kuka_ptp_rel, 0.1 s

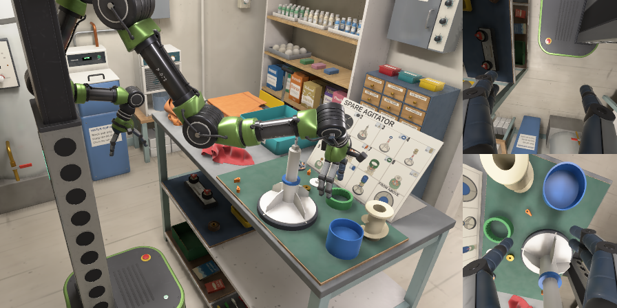R joints 45 28 80 35 -87 115, 538 -598 1032, 3 -7 -100, -92 -38 0, 90, tips 0 -53 146, 12 55 147, -12 54 147. L joints 0 -39 116 0 -111 0, 152 220 844, 10 0 -99, -99 0 -10, 126, tips 0 75 145, 12 -74 147, -12 -74 147. Torso joints 759. Base. Camera -195 -1216 1645, 45 74 -50, 86 -50 3

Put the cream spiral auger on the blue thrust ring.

R: PTP_REL {A1 -0.11, A2 0.92, A3 -2.19, A4 0.04, A5 2.29, A6 -5.20}
R: GRIP(86.5)
R: SET_thumb({thumb_x 0.0, thumb_y -10.4, thumb_z -0.4})
R: SET_index({index_x 0.0, index_y 6.7, index_z -1.0})
R: SET_middle({middle_x 0.0, middle_y 7.7, middle_z -1.1})
